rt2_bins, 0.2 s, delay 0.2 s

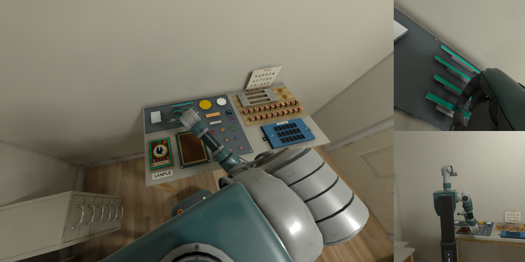R 530 -183 19, 10 -3 -99, 94 -32 10, 0, tips 17 35 106, 19 54 108, 6 43 67, -10 41 61, -21 40 55. Base. Head -28 60. Camera 111 -34 667, 44 -23 -87, -46 -89 0

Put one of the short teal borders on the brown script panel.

0 105 135 131 128 129 128 255 128 128 128 128 128 128 128 128 128 128 128 128 128 128 128 128 128 128 128 128
